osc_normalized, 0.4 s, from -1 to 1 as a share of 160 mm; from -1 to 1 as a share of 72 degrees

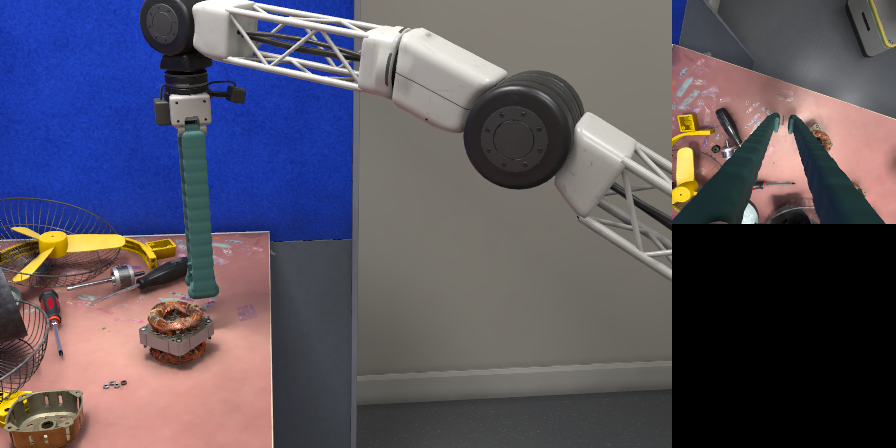R 1149 282 827, 0 0 -100, -83 55 0, 22. Camera 246 1014 1363, 60 -71 -36, -77 -64 0

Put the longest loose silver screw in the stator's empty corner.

[0.042, 0.055, -0.204, 0.000, 0.001, 0.033, 0.77]
